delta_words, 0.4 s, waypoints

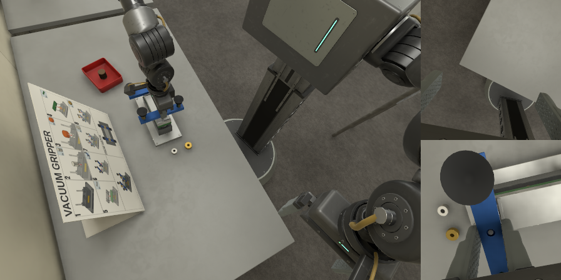R -85 692 441, 0 100 0, -46 0 89, 25. L 226 406 23, 0 100 0, -68 0 73, 110. Base. Camera 840, 11 89 44, 99 -12 0

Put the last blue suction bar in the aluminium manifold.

R right 1 down 11 away 1 close 10 L right 0 B500500500
